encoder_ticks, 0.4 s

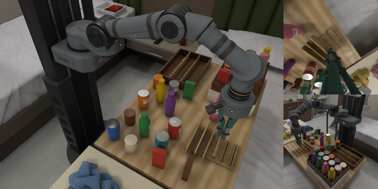R joints 14 -15 62 54 -21 75 -112, 711 -27 900, 1 0 -100, 100 4 1, 9. Torso joints 787. Base. Camera 719 -603 1562, -38 62 -69, 85 53 0
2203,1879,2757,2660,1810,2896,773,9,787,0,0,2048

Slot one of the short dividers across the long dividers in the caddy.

2225,1803,2568,2843,1804,2912,731,0,787,0,0,2048
